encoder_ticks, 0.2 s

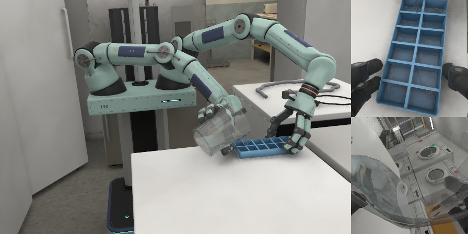R joints -61 102 -40 48 130 -78 -1, 761 202 97, 91 -41 2, -21 -42 88, 102, tips 0 -63 176, 15 62 178, -15 60 178. L joints 24 57 -12 49 2 89 -55, 727 433 30, 16 -55 -82, -98 -20 -6, 91, tips 0 61 177, 15 -51 178, -15 -55 178. Torso joints 490. Camera 1741 -42 516, -94 11 -34, 14 99 -5
1350,3203,1596,2593,3523,1165,2038,102,0,-63,176,15,62,178,-15,60,178,2321,2701,1914,2608,2066,3057,1420,91,0,61,177,15,-51,178,-15,-55,178,490

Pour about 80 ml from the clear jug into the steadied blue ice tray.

1351,3206,1593,2589,3523,1160,2039,87,0,-29,173,15,30,175,-15,30,175,2321,2701,1914,2608,2066,3056,1420,88,0,59,177,15,-51,178,-15,-52,178,490
